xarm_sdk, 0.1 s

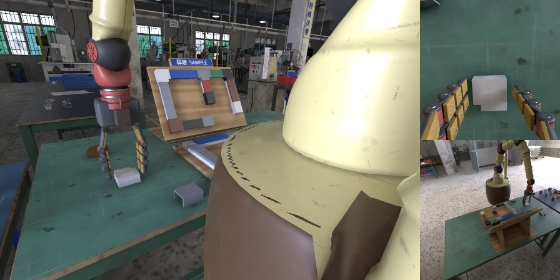R 490 68 41, 0 0 -100, 24 97 0, 70. Base. Camera 9 291 307, 61 -71 -36, -75 -66 2
arm.set_servo_cartesian([489.6, 67.8, 41.0, 180.0, 0.3, 166.1])
arm.set_gripper_position(452)
base.move(0.0, 0.0, 0.0)

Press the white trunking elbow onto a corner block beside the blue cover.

arm.set_servo_cartesian([490.1, 67.7, 40.4, 180.0, 0.3, 166.1])
arm.set_gripper_position(194)
base.move(0.1, 0.1, 0.0)
